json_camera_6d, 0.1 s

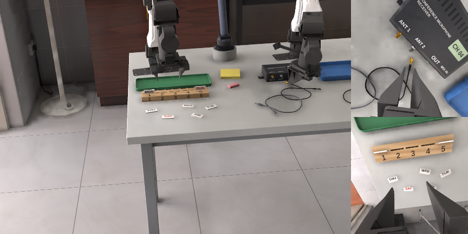R -24 -140 1788, 7 87 49, 99 -13 8, 75. L 437 -136 1942, -5 81 58, 79 -33 52, 19. Camera 1624, -5 -88 -48
{"right": {"position": [-0.024, -0.140, 1.788], "rotation": [-0.134, -0.479, 0.867, 0.988, -0.129, 0.082], "gripper": 0.075}, "left": {"position": [0.437, -0.136, 1.942], "rotation": [-0.613, -0.482, 0.626, 0.789, -0.327, 0.520], "gripper": 0.019}}

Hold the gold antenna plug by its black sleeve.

{"right": {"position": [-0.024, -0.140, 1.788], "rotation": [-0.134, -0.479, 0.867, 0.988, -0.129, 0.082], "gripper": 0.075}, "left": {"position": [0.438, -0.131, 1.945], "rotation": [-0.611, -0.484, 0.626, 0.790, -0.328, 0.518], "gripper": 0.019}}
